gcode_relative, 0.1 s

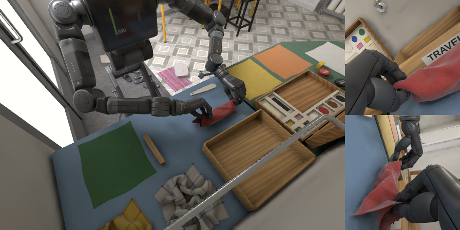R 545 106 67, 55 42 -72, -26 91 33, 0, tips 15 39 126, 22 50 126, 4 48 126, -13 47 122, -28 49 109. L 546 287 43, 61 0 -79, -79 0 -61, 0, tips 15 -42 123, 21 -56 125, 4 -56 124, -13 -52 122, -27 -54 109. Base. Camera 824 -219 663, -50 28 -82, 52 85 -2

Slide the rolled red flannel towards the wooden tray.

T2 G91 G1 X-0.2 Y-1.0 Z-0.1 A-0.3 B-0.3 C0.0 S0.0
